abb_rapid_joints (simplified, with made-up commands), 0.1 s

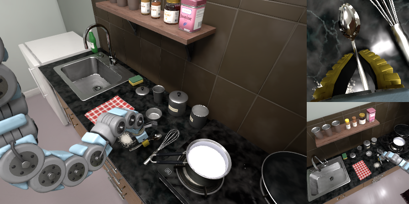R joints -13 -4 13 28 16 -28 35, 493 -11 860, 27 -7 -96, -22 -98 0, 5. Torso joints 502. Base. Camera 158 -422 1633, 51 54 -67, 74 -67 2
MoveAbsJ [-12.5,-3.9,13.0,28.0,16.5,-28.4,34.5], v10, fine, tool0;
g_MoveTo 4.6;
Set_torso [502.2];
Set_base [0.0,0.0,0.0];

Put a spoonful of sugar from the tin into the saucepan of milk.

MoveAbsJ [-12.1,-3.8,13.1,28.2,16.7,-28.6,34.4], v20, fine, tool0;
g_MoveTo 0.0;
